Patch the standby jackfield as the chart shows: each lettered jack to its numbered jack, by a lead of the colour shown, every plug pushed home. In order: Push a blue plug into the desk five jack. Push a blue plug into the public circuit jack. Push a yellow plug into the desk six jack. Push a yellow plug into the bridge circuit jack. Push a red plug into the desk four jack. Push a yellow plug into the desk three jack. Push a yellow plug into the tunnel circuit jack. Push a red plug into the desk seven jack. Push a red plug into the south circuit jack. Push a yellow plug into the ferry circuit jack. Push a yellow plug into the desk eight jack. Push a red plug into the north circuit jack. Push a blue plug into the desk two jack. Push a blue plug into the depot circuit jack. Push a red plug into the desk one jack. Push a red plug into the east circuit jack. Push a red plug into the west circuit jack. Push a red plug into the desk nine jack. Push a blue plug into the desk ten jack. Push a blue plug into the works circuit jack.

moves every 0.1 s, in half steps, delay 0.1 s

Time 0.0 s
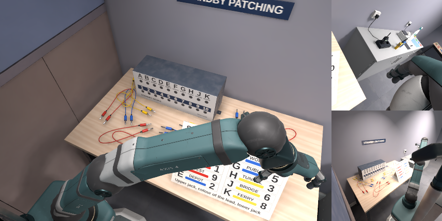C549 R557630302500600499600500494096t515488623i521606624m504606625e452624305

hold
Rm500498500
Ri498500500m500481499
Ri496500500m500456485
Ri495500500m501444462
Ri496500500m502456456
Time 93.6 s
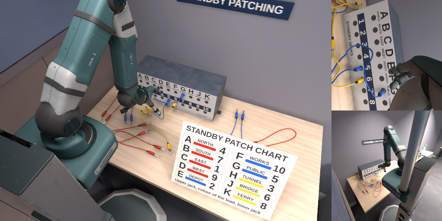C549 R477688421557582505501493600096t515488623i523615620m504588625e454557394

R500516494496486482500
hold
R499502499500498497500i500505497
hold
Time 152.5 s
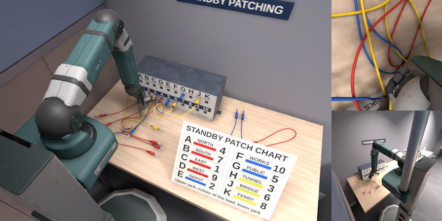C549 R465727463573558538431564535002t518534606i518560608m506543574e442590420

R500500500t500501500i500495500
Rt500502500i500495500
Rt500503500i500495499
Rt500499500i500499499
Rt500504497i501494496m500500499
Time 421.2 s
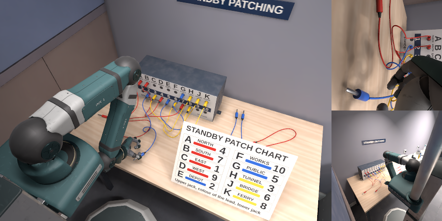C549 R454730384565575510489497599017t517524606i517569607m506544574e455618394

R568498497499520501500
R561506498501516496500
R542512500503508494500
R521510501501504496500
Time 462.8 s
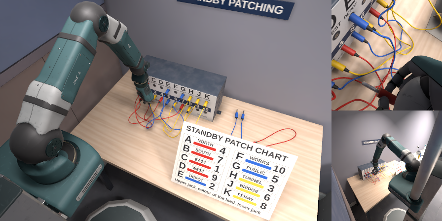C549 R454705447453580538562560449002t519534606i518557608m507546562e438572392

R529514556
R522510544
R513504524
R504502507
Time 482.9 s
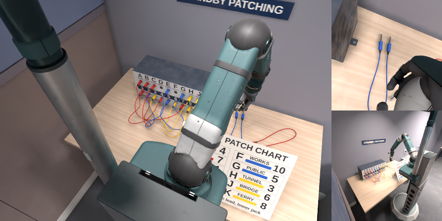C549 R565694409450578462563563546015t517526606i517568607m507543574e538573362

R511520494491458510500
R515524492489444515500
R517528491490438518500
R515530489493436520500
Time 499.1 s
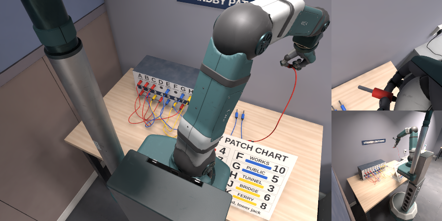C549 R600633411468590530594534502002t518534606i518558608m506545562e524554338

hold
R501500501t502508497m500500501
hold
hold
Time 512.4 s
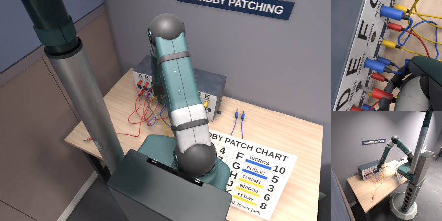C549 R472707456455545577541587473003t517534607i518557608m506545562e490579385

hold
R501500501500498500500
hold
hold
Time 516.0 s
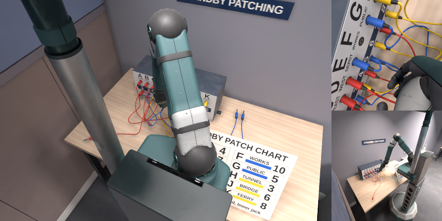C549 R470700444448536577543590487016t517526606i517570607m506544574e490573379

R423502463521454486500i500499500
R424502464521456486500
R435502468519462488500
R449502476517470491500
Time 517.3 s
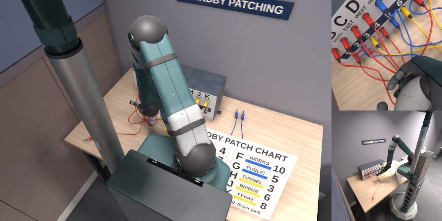C549 R445701432421532552553579531015t517526606i517568607m506544574e478576378

R437530492517462481500
R423534490524452476500
R416538489527448473500
R414538487528448474500
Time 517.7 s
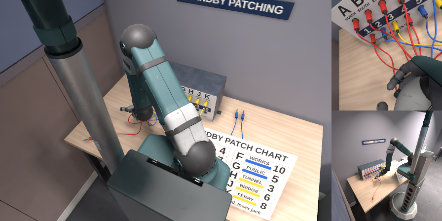C549 R431708429414539532550565557015t517526606i517568607m506544574e471583380

R413538486528450474500
R412538488531450474500
R412540488533450473500
R410540486534450474500
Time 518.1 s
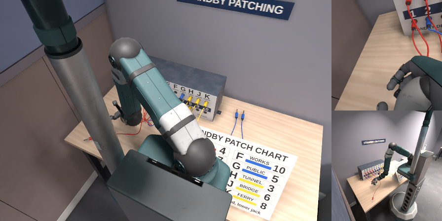C549 R413717426415552510534540585015t517526606i517568607m506544574e461593382

R410540486534452474500
R410538486536454475500
R410538486534454477500
R423532487532462480500
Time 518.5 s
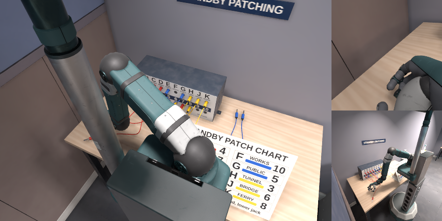C549 R394726423425567496505512599015t517526606i517568607m506544574e451604380

R443524492525472485500
R466512496515482492500
R484504497
hold
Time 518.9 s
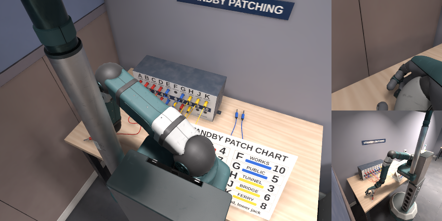C549 R383731421433574494487497599015t517526606i517568607m506544574e446611378

R500500500500500500500
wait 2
R506510476501494496500t500501500i500499500
R509520454504488490500t500503499i501496499m500500498
R509530449502488489500t500501500i500499500m500500499
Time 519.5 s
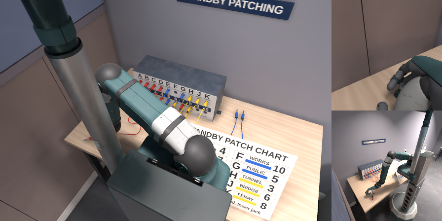C549 R384732419435575493485497599015t517526606i517568607m506544574e445612378

R508538456501488490500m500500501
R504538474m500500501
R501532490t500499500
R500518497
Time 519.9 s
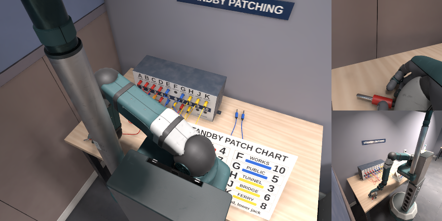C549 R385740411441580489477496597013t517527606i517567607m506544574e442615376

hold
Rt499499501
hold
Rt499504501i500495500
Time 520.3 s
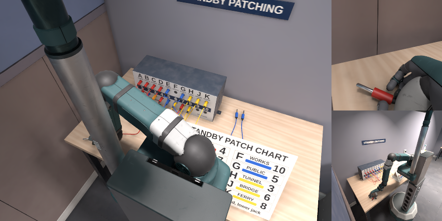C549 R385742411440580489477496597013t518528605i517567607m506544574e442617376

Rt500504501
R500504500
Ri501495500
Rt499497500i501495500
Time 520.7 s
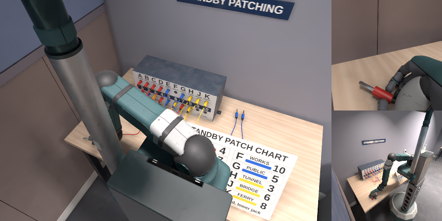C549 R385742410440580489477496597008t519530606i518563608m506544574e442617376

hold
Ri500495500
Ri500495500
Rt499499501i500500499
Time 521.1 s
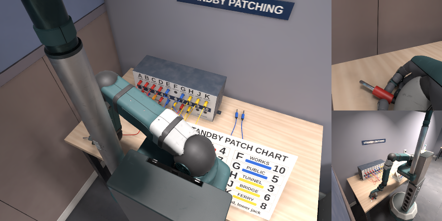C549 R385742411440580489477496597007t519529605i519558608m506544574e442617376

Rt499502500i500499499m500500499
Rt499505499i500498498m500500497
Rt499504499i501497498
Rt499504499i501495498m500500497
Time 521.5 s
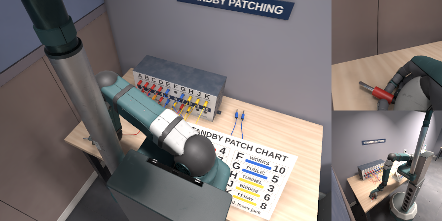C549 R385742410440580489477496597005t519530605i519557607m506544573e442617376

R501502501t499503499m500500497
Rm500500497
Rm500500497
hold
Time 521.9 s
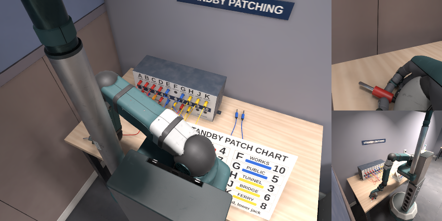C549 R385742410440580489477496597003t519533606i519557608m507544569e442617376

Rt499504498i501492496m500500497
Rt500511495i503486492
R500498500t501518489i504480486m500501497
R500482500t501519489i505479486
R500460500m500501498
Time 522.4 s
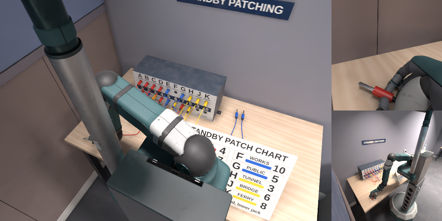C549 R385741410440580489477496597002t519534605i519557608m507545565e442617376

R503440500499500499500t501514493i504483490m500501498
R510430501496504499500t500510495i503486492m500501497
R530422508486514501500t500509496i503487493m500500498
R553418516476526500500t500509495
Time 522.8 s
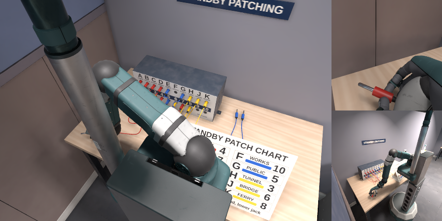C549 R387728411440579488480499598003t518534606i518557608m507546562e444606374

R572416522467534500500m500499501
R582418523463542499500t501512493i503484490
R588420525460546499500t501514492i504482488
R592424524460550499500t501516491i504481487
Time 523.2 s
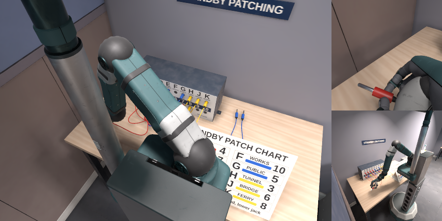C549 R402711415436576486506523597002t518534606i519557609m507545562e457586372

R600436520462552501500t502518490i504479485
R609450517462556501500t503520488i505478483
R613466513465558500500
R614480511466558502500
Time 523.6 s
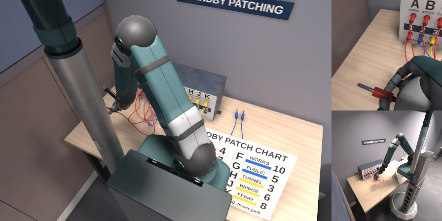C549 R423698419431572492541548577002t518534606i519557608m507545562e472571367

R614486508469560502500
R614488508469562502500
R612488507470562500500
R612490507473562500500
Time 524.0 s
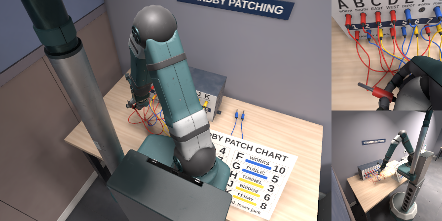C549 R446694421429570508567563540002t518534606i518557608m507545562e484564364

R615494504474562499500
R619502499476562500500
R619512494482558500500
R617522487484552499500
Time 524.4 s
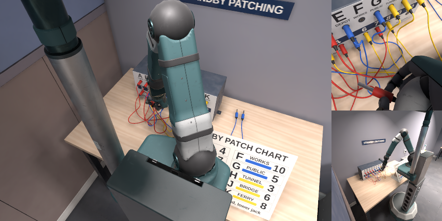C549 R470694421437573526575566495002t518534606i518557608m507545562e493561362

R614530481487548499500
R611536479490544499500
R608538476492542500500
R604540478494540500500
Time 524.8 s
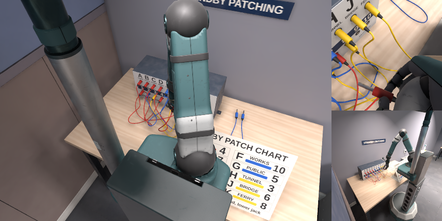C549 R494700417448576540568565465002t518534606i518557608m507545562e501562366

R589544488500530500500
R569546501506516500500
R553546510510506498500
R540544515514502496500
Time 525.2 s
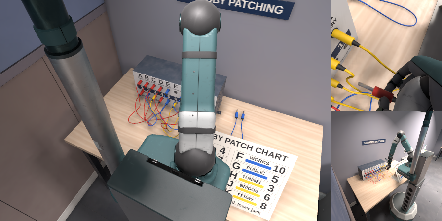C549 R510709416456575549560565455002t518534606i518557608m507545562e510567373

R529538515517500496500
R522532514514500496500t502521487i505477484
R513520509510500498500
Rt502520488i505478485
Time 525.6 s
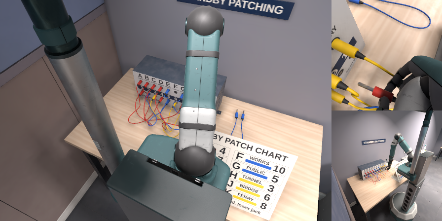C549 R515717420457571556562568461002t518534606i518557609m507545562e515574381

Rt501516491i504481488m500501499
Rt501512494i503485491m500501498
R501500501t501510495i503487492m500501499
R503502511506504500500i503486492
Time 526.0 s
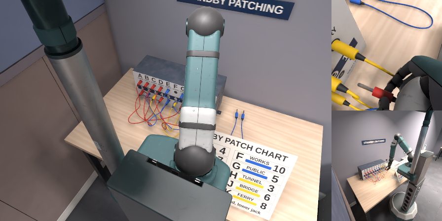C549 R516717420458570557562569462003t518534606i518557609m507546561e515575382

R504504520511508499500m500499501
R506504527516510501500
R507506528517510502500
R507506528518510500500
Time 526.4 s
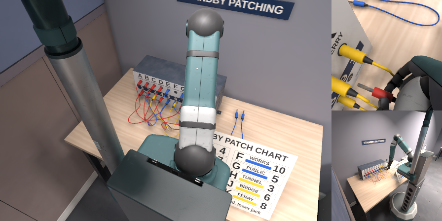C549 R517718425461565566560572465002t518534606i518557610m507545562e515576384

R507508528517510502500
R505522521513508501500
R503538511507504501500
R502544504
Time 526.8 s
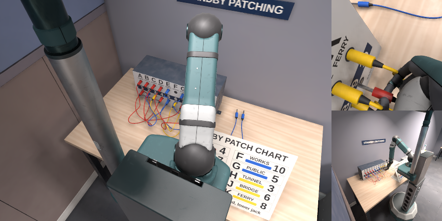C549 R518721430465557574557576469002t518534606i518557610m507545562e516582389

R500540500
R500526500
hold
R503500506
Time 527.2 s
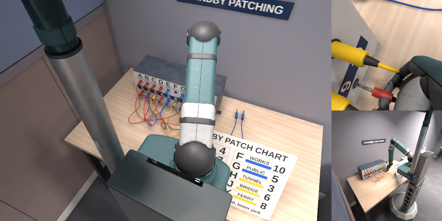C549 R518728430465557575557576469002t518534606i518557610m507545562e517589394

R505498510
R506500511
R506500511500500500500
R505500507
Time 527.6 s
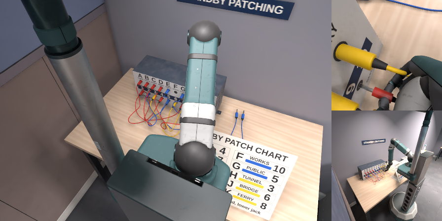C549 R519728432465557575557576469002t518534606i518557610m507545562e517589394

R502500504
hold
hold
R503500511
R508498521503502500500
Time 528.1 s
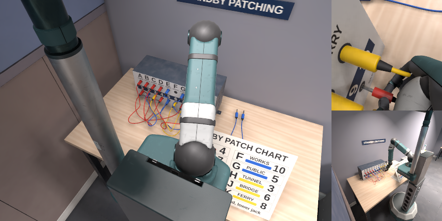C549 R520728433465557575557576469002t518534606i518557610m507545562e518590394

R511498529t501511494i503485491m500500501
R510500533503502500500t502514493i504483489
R510498536506502500500t502516492i504481488
R511496542t503518490i504479486
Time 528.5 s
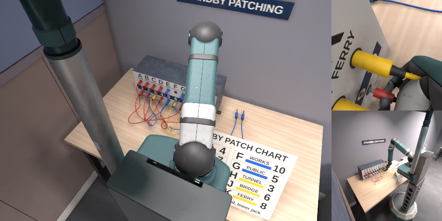C549 R521728436466556576557576469002t516534606i518557609m507545563e519590395

R506498532t503520489i505478484
Rt505521487i506476482
hold
hold
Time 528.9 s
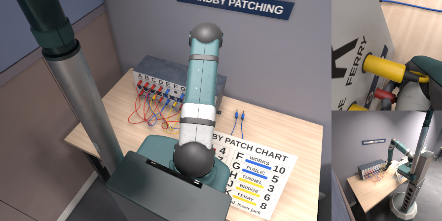C549 R523728439467555577557577470002t515534605i518557609m507545563e519591395

R498498517t505519490i505479485m500500501
R495498512t504509497i502491492m500499505
R492498506t503497501i500505497m500499509
R490498502500496500500t502493501i499510499m500501508
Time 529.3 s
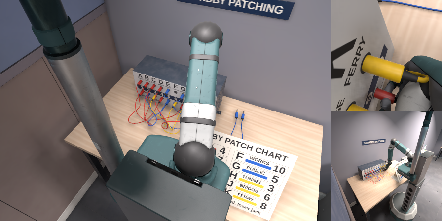C549 R523728439467554577557577470002t515534606i518558609m507544566e519591395

R492500500t502491501i499511499m500498505
R494498497t501491501i499509500m499499504
R501490487499502501500t501494500i499506499m499499504
R506480473497504500500
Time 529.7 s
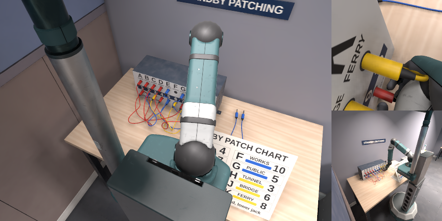C549 R522727438466554577557577471016t517525607i517569607m506543573e519590395

R503470457490504502500t501499500
R496460445480502504500t500506498i501494499m500501498
R487452440471500506500t501513496i502488496m501500497
R484448437462500506500t501518493i503483493m501500497
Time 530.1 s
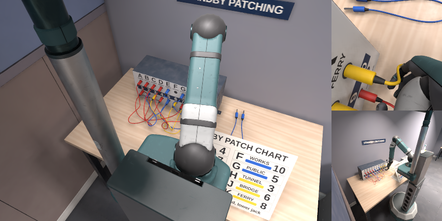C549 R522721428467561572555574462015t518527606i517569607m506544574e519582389

R491440441461502508500t499496502i499502502m500500501
R503434449465504506500t499492503
R509442460471504506500
R510458471479504505500
